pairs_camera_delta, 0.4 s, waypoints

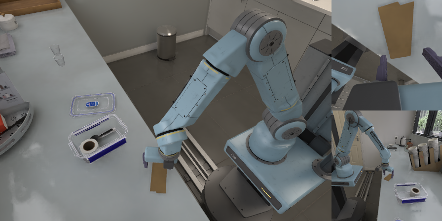R 9 193 743, -2 68 73, -100 -5 2, 72. Camera 714, 2 -68 -73

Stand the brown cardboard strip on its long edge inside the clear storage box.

position x=+0 y=+19 z=+19 rotation rx=+0.0 ry=+0.0 rz=-0.1
